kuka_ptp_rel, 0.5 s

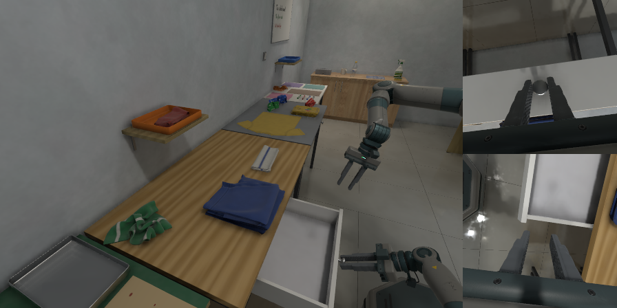R joints 85 39 -108 128 -123 68 4, 517 -121 849, 26 15 -95, 96 2 27, 39. L joints 10 35 -74 116 -41 -74 87, 470 147 669, 86 1 -51, -1 100 0, 29. Torso joints 709. Base. Camera 597 881 1479, 38 -79 -48, -90 -43 -1

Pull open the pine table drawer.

L: PTP_REL {A1 -1.41, A2 0.23, A3 -0.25, A4 0.87, A5 -1.44, A6 -0.58, A7 0.13}
L: GRIP(18.5)
